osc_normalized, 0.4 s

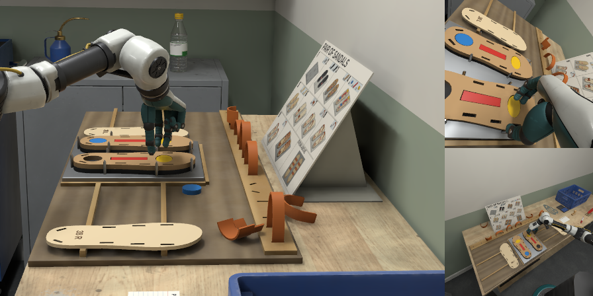R 469 -452 86, -1 0 -100, 87 50 -1, 45, tips 15 17 124, 24 76 125, 6 77 125, -10 40 66, -22 39 60. Base. Camera -475 -1600 525, 67 68 -29, 72 -70 3

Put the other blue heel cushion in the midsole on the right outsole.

[-0.006, -0.278, 0.021, 0.005, -0.012, -0.466, 0.07, 0.000, 0.000, 0.000, 0.000, 0.000, 0.000, 0.000, 0.000, 0.000, 0.000, 0.000, 0.000, 0.000, 0.000, 0.000, 0.000, 0.000, 0.000]
